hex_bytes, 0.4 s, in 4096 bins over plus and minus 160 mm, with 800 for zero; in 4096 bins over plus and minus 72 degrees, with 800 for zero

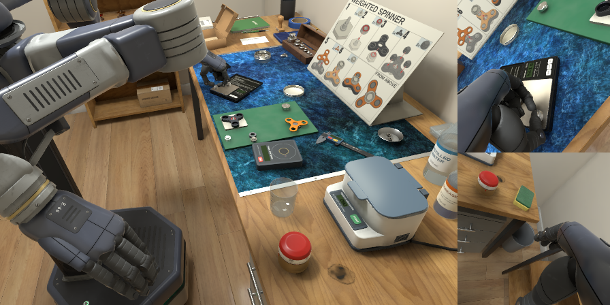R -184 407 247, 0 100 0, 97 0 -26, 96, tips 15 -12 123, 21 106 124, 4 106 125, -13 107 122, -28 104 102. L -73 571 1045, 0 100 0, -99 0 10, 1, tips 18 -34 106, 19 -58 108, 7 -43 71, -10 -40 63, -21 -39 57. Base. Camera 594, -3 65 76, 100 5 0

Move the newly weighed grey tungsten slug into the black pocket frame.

8008008008008008000008008008008008008008008008008008008008008008008137F97497FE7FF80EFFF8027F27FE8008008008017FF7CF8028027CB7FB7FE7DC800800800
